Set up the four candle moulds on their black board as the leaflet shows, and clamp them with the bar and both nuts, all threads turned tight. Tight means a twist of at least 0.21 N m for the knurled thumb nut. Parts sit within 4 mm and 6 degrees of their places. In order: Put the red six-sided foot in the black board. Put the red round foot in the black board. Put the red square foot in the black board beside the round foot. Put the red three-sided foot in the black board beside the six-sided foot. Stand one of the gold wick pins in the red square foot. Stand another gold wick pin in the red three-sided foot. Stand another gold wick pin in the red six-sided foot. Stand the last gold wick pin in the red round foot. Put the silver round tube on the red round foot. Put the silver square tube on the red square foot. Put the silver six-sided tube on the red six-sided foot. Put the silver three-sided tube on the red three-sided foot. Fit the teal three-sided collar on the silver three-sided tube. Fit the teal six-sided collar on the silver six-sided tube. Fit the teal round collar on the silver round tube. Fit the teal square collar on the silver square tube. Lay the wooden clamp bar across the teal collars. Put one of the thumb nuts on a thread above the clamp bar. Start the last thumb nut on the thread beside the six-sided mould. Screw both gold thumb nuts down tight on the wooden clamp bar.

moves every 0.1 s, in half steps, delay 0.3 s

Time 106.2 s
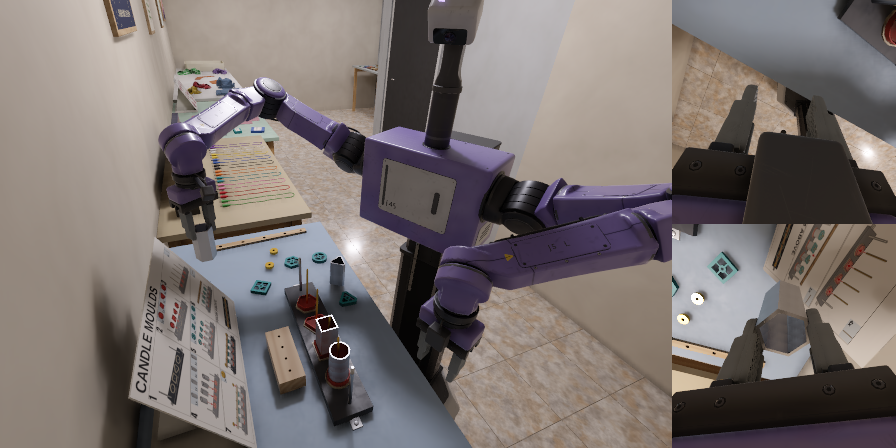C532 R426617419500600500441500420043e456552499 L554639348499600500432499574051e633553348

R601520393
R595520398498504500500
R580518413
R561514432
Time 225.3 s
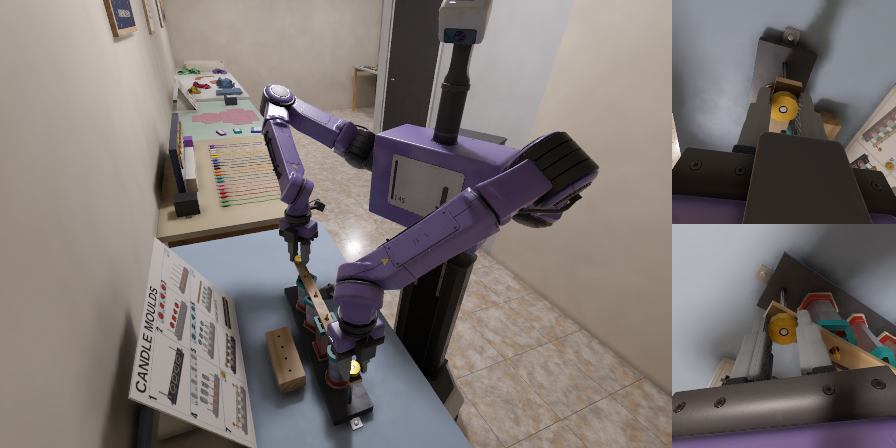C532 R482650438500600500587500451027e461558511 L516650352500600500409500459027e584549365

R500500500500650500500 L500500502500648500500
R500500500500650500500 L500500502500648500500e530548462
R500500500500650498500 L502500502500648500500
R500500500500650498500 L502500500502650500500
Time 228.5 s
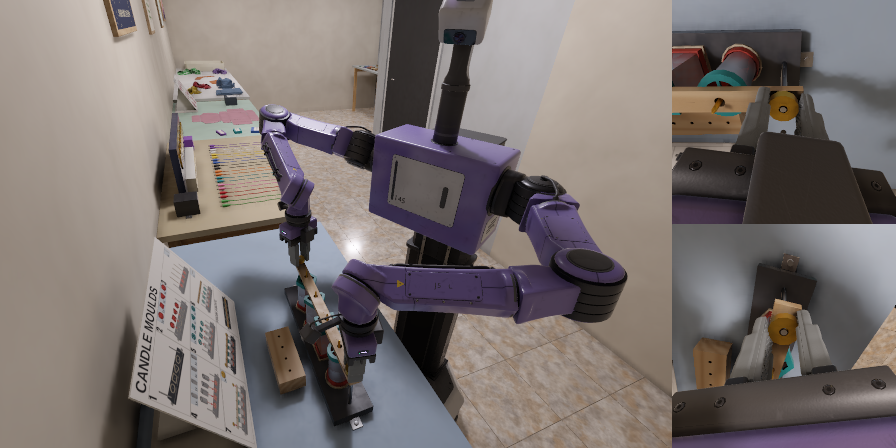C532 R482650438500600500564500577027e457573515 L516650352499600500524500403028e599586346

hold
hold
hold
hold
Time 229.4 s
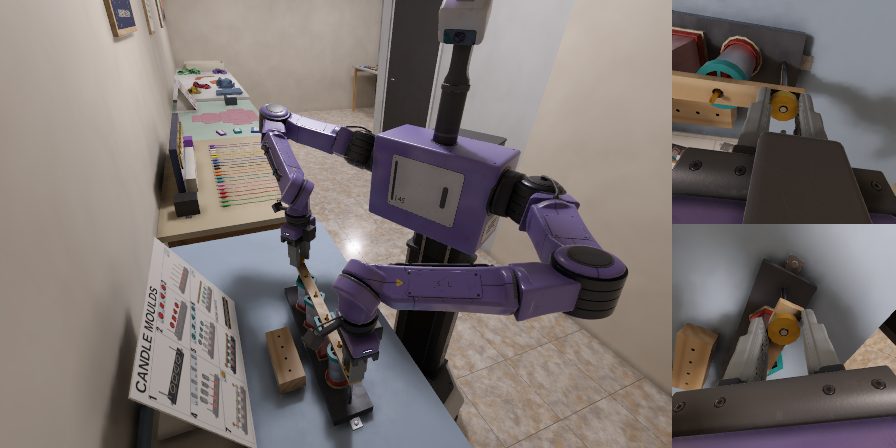C532 R482650438500600500551500586039e457573515 L516650352500600500533500406027e599585347

R500498500500364500500
R500498500500360500500 L500500500
R500498498498360500500
R500500500498360500500
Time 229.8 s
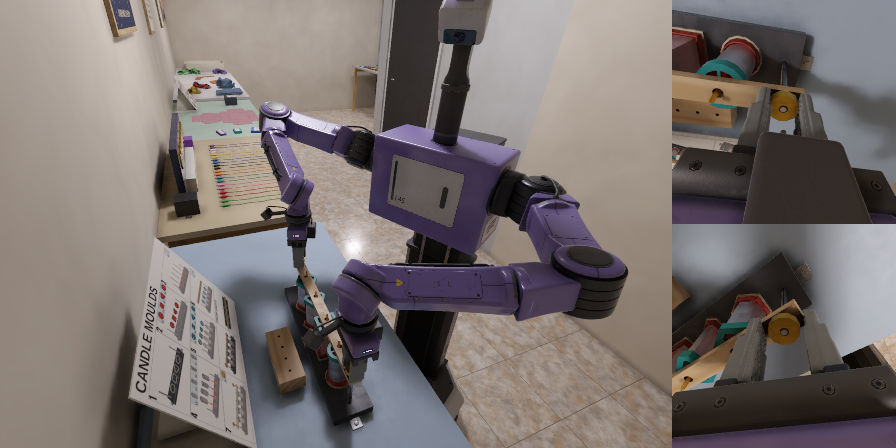C532 R482651438500600500494500600039e457571515 L516650352500600500533500406027e599585347

R500500500500362500500
R500500500500374502500
R500498500500396502461
R500498500500456500500
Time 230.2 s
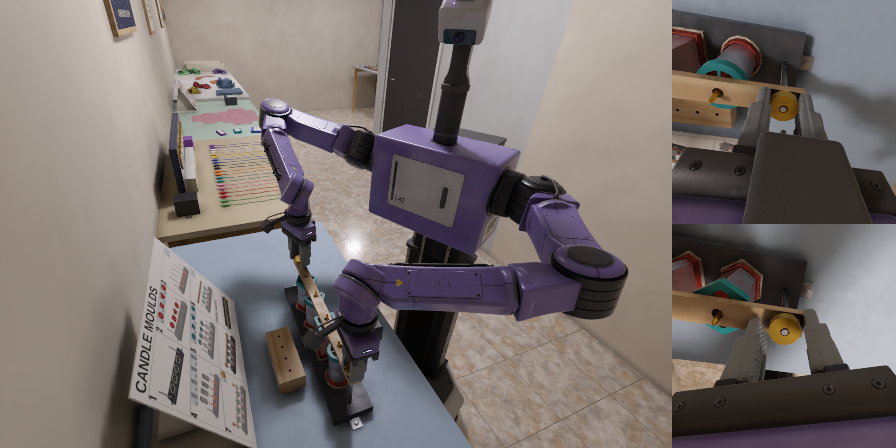C532 R482650438500600500427501569039e458569514 L516650352500600500533500406027e599585347

R500500500500516500500
R500500500500562500500
R500500500500584500500
R500500500500594500500
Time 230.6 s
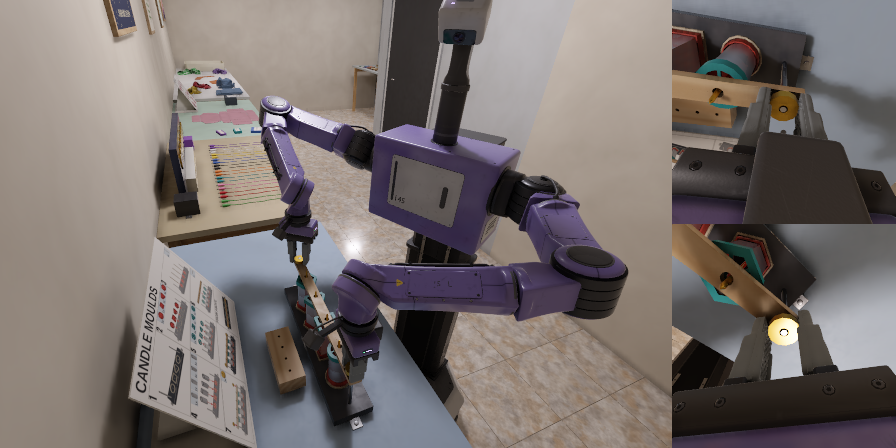C532 R482650438500600500404500528028e458567514 L516650352500600500534500406027e599585347

R500500500500596500500
R500500500500598498500
R502500500500594498500
R502500500500580500500
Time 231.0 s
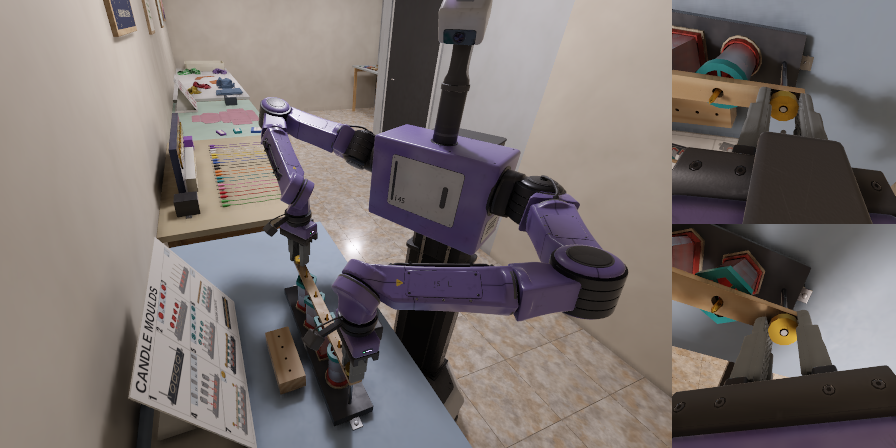C532 R482650438500600500424500565027e458568514 L516650352500600500534500406027e599585347

R502500500500560500500
R502500500500546500500
R502500500500538500500
R502500500500536500500
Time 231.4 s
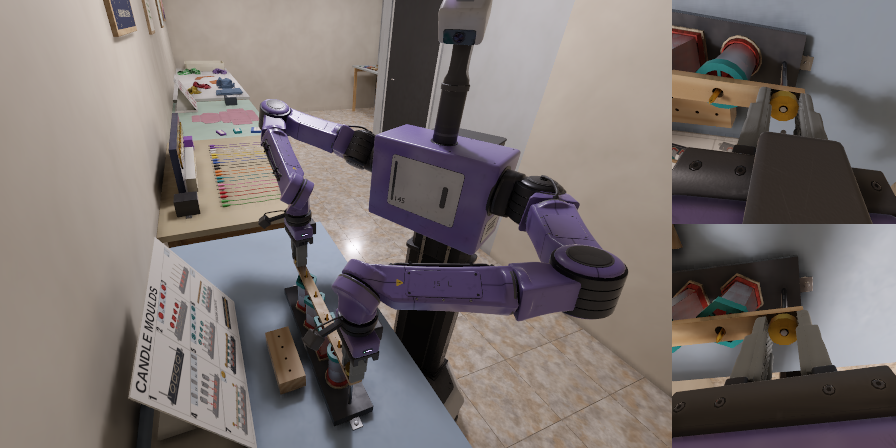C532 R482650438500600500462500592027e458569514 L516650352500600500534500406027e599585347

R502500500500534500500
R502500500500534500500
R502500500500534500500
R502500500500534500500
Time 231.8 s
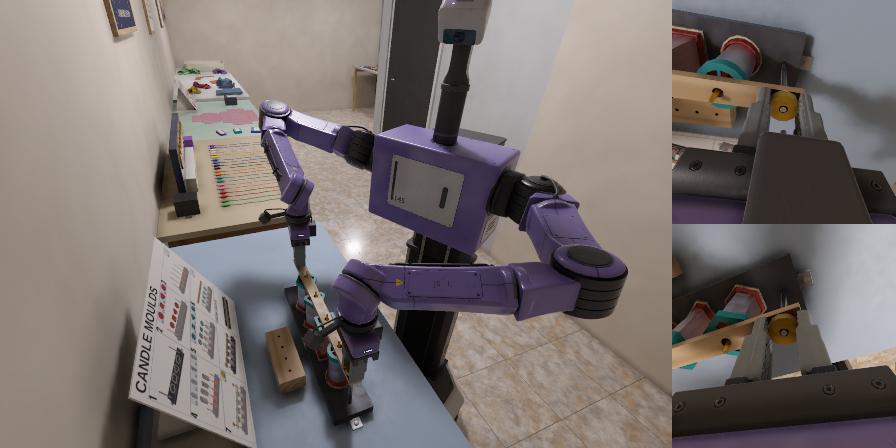C532 R482650438500600500481500598027e458570514 L516650352500600500534500406027e599585347

R502500500500534500500
R502500500500534498500
R502500500500534498500
R502500500500534498500
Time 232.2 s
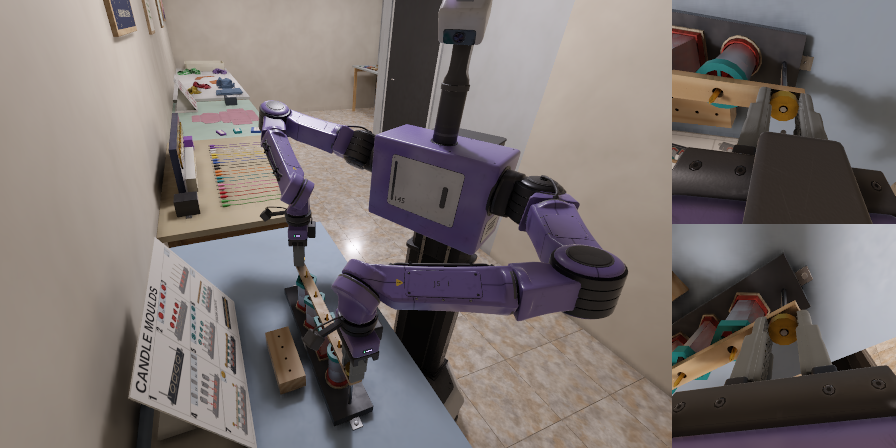C532 R482650438500600500498500600027e457570515 L516650352500600500534500406027e599585347

R502500500500534500500
R502500500500534500500
R502500500500534500500
R502500500500536500500
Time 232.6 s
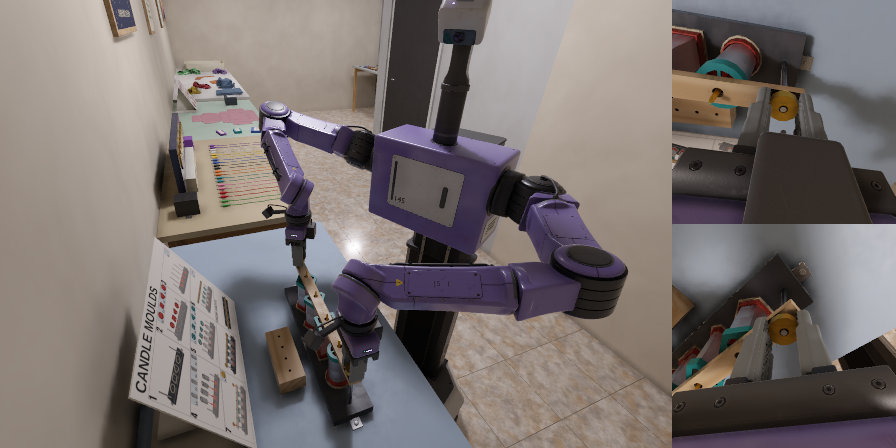C532 R482650438500600500515500599027e457571515 L516650352500600500534500406027e599585347

R502500500500536500500
R502500500500534500500
R502500500500534500500
R502500500498534500500
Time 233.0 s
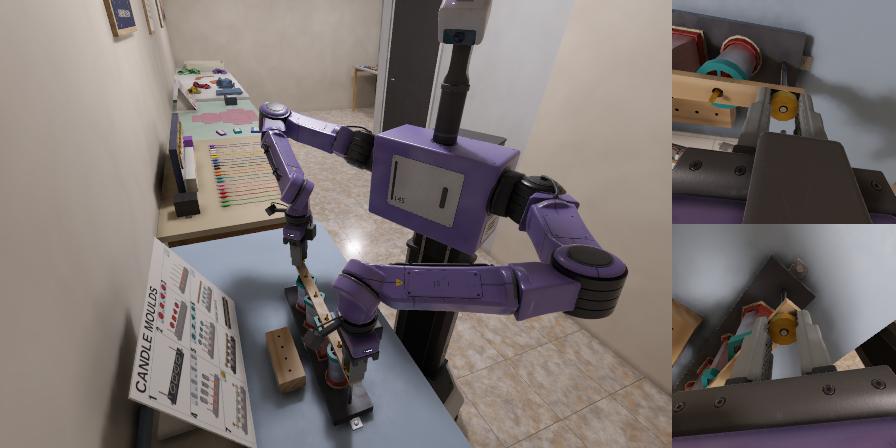C532 R482650439500600500532500595027e457571515 L516650352500600500534500406027e599585347

R502500500498534500500
R500500500500536500500
R500500500500536498500
R500500500500536498500
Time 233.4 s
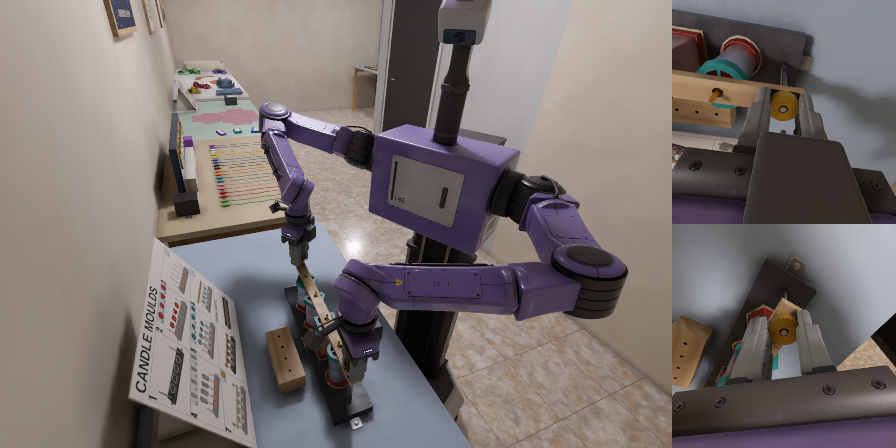C532 R482650439500600500550500587027e457572515 L516650352500600500534500406027e599585347

R500500500500534498500
R500500500500498500500
hold
hold
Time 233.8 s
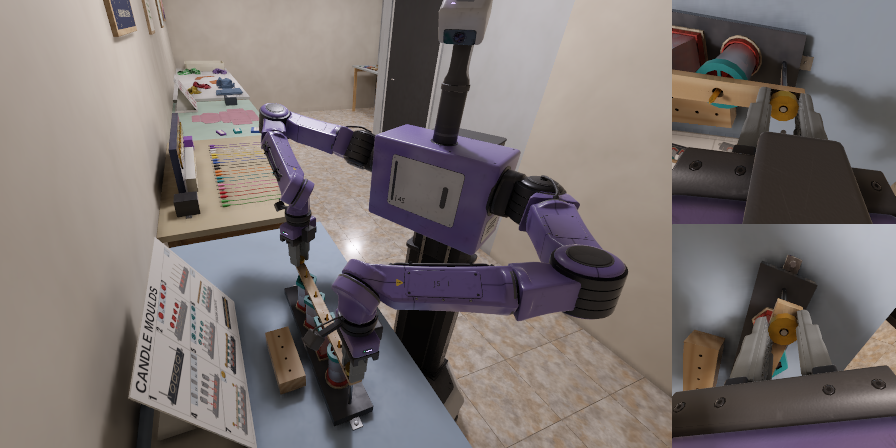C532 R482650439500600500562500578027e457572515 L516650352500600500534500406027e599585347

hold
hold
R500500500500496500523 L500500500500500500523
hold
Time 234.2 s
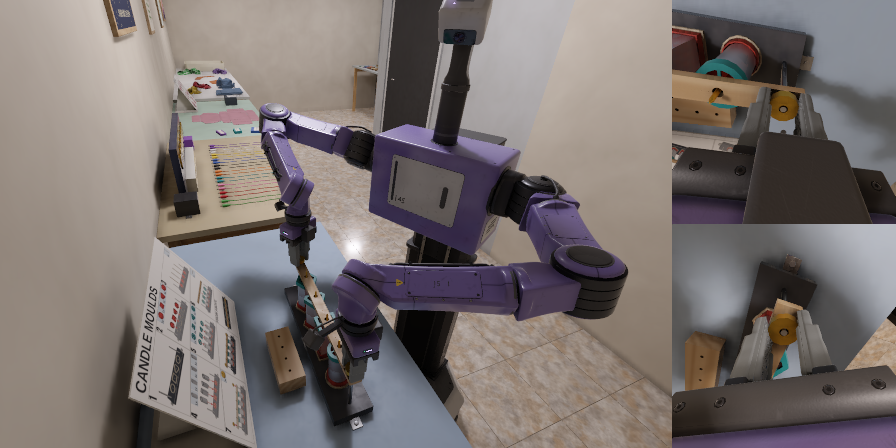C532 R482650439500600500561500579027e457572515 L516650352500600500534500406027e599585347

hold
hold
R500498500500500500505 L500498500500500500505
R500482500 L500484500
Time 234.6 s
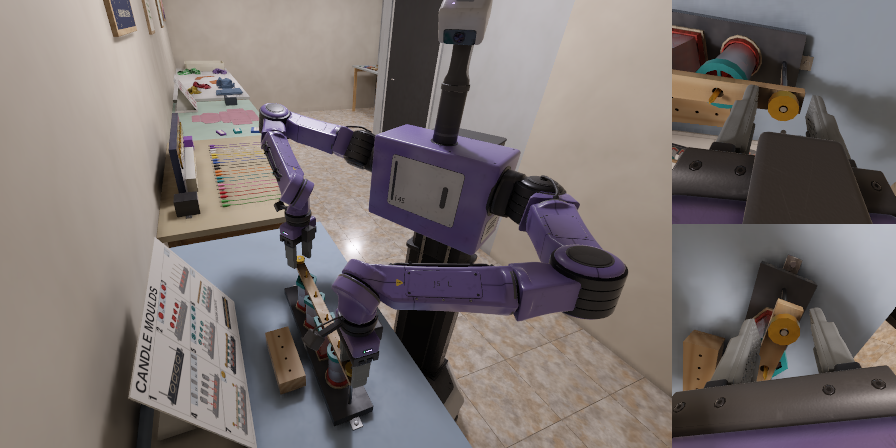C532 R482650439500600500560500580050e457572515 L516650352500600500534500406050e599585347

R500462500500500500505 L502462500500500500505
R489430506 L514436501
R474402515 L531416503
R454386525 L560410504e562456493
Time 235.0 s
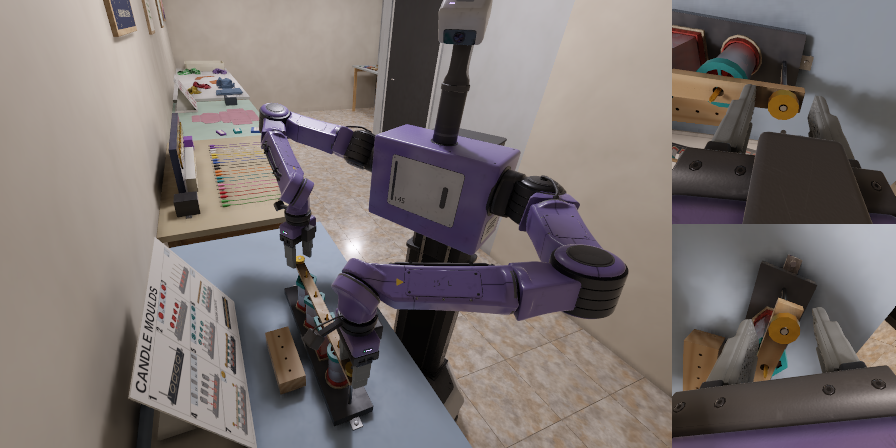C532 R482649438500600500560500580060e457572516 L516649352500600500534500406060e599585347

R437386534 L588412504e590460492
R435404536 L609418505e604470493
R444426530 L619424505e616470500
R463452521 L607436505e600478504
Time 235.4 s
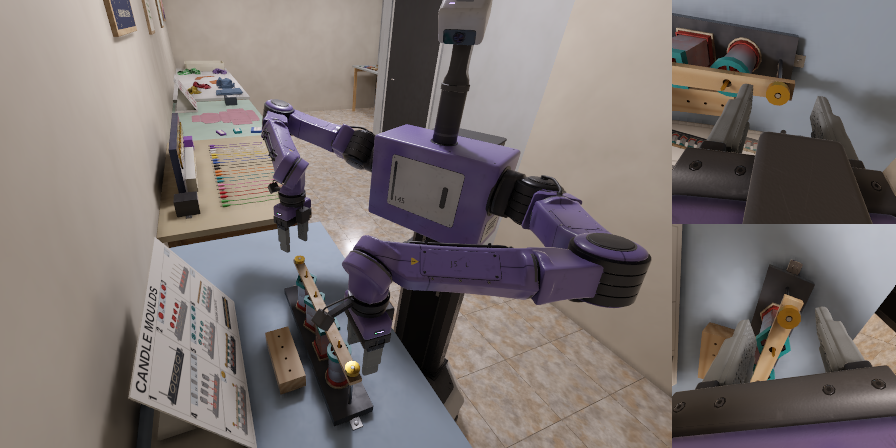C532 R477635441500600500560501580060e459570521 L521637352499600500534500406060e603579346

L586450505
L556468504
hold
hold
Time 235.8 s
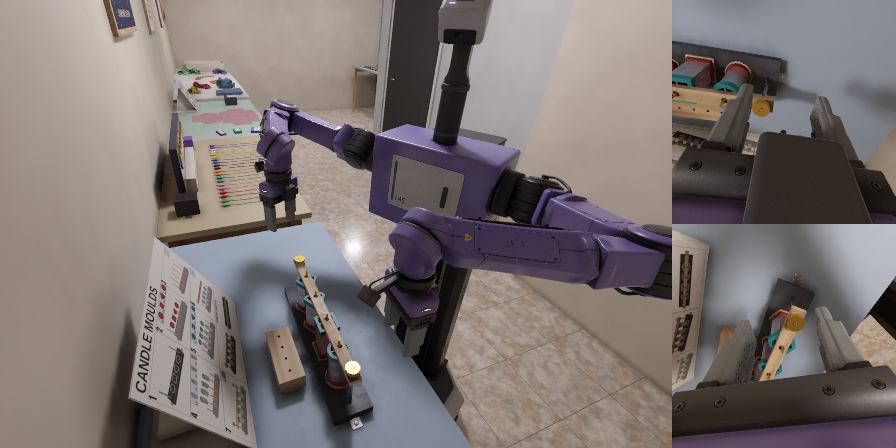C532 R469623445500600499560500580060e462571529 L538626353499600499534500406060e620574345

hold
hold
hold
hold
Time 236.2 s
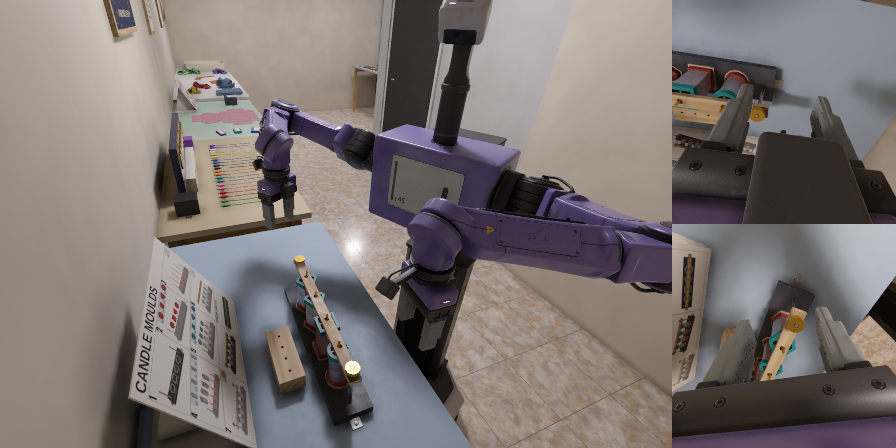C532 R468623446500600500560500580060e462571529 L543623353499600500534500406060e627573346

hold
hold
hold
hold
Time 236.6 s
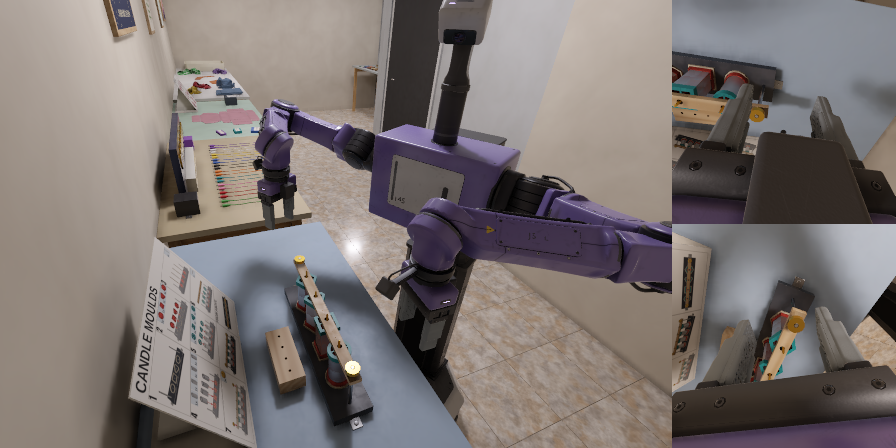C532 R469623446500600500560500580060e462571529 L543623353500600500534500406060e627573346

hold
hold
hold
hold
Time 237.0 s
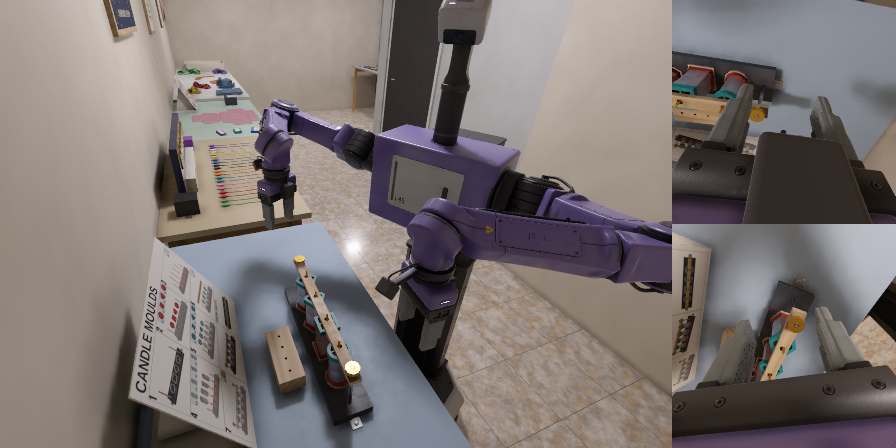C532 R468623446500600500560500580060e462571529 L543623353500600500534500406060e627573346

done
